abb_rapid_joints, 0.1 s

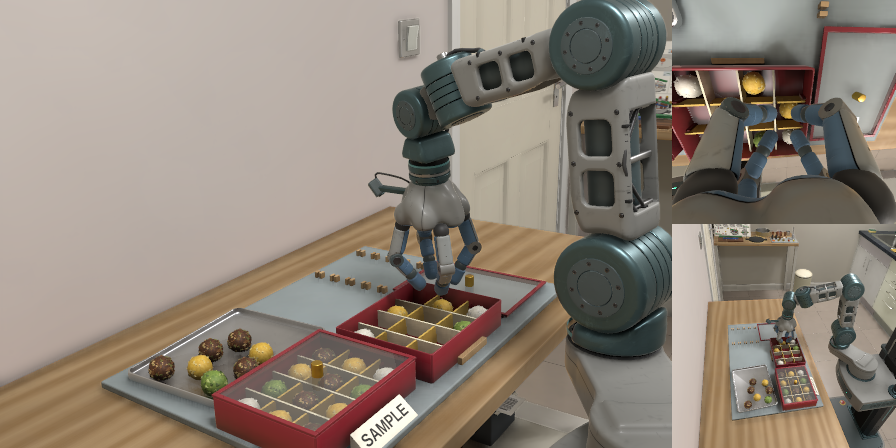R joints 57 -47 -1 118 12 61 115, 446 -229 90, 0 -10 -99, -70 -71 7, 33, tips 0 -26 157, 26 0 157, 0 26 157, -26 0 157. Torso joints 524. Base. Camera -88 697 520, 59 -75 -30, -80 -60 -5
MoveAbsJ [56.6,-47.5,-0.9,118.2,12.2,61.3,114.7], vmax, fine, tool0;
g_MoveTo 32.9;
Set_thumb [0.0,-26.0,156.7];
Set_index [25.9,0.0,157.1];
Set_middle [0.0,25.9,157.3];
Set_ring [-25.8,0.0,156.9];
Set_torso [523.5];
Set_base [0.0,0.0,0.0];

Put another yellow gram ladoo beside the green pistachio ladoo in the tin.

MoveAbsJ [51.3,-48.4,1.6,113.7,12.1,65.4,119.6], vmax, fine, tool0;
g_MoveTo 33.4;
Set_thumb [0.0,-25.7,156.8];
Set_index [26.2,0.0,157.1];
Set_middle [0.0,26.4,157.3];
Set_ring [-25.3,0.0,157.0];
